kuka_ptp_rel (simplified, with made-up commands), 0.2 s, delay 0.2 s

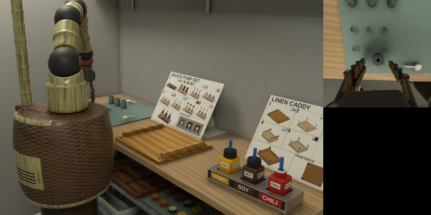R joints -40 43 27 63 0 47 53, 575 459 88, -1 -1 -100, -21 -98 2, 76. Torso joints 345. Base. Camera -937 -1148 664, 78 56 -28, 58 -82 0

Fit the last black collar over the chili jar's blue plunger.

PTP_REL {A1 -0.04, A2 0.23, A3 -0.10, A4 -0.21, A5 -0.03, A6 0.12, A7 0.06}
